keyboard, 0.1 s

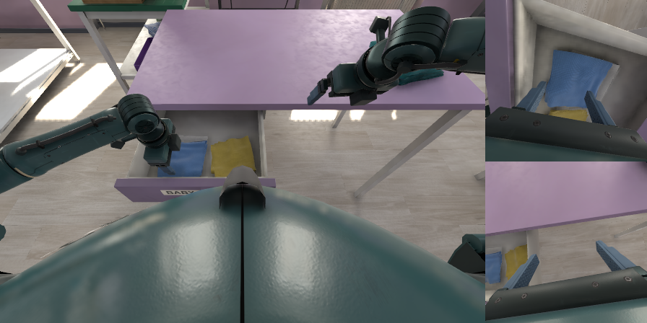R 224 321 388, -5 87 50, 100 0 9, 110. L -203 483 323, 0 99 17, 0 -17 99, 75. Base. Head 0 57. Camera 1249, 0 84 54, 100 0 0

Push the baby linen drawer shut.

L> r10 w2 i2 x4
